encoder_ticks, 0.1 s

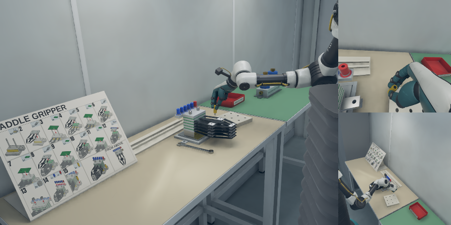R joints -4 42 97 12 -61 80, 449 -510 941, 30 17 -94, 48 -88 0, 5, tips 15 36 124, 25 53 125, 6 59 125, -10 41 57, -21 41 51. Torso joints 463. Base. Camera 383 853 1394, 20 -92 -33, -98 -19 -7
2000,2529,3151,2184,1352,2960,5,15,36,124,25,53,125,6,59,125,-10,41,57,-21,41,51,463,0,0,2048

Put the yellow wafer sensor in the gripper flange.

2091,2387,3163,2065,1245,2921,0,17,54,117,22,44,122,5,48,120,-10,42,56,-21,41,51,463,0,0,2048
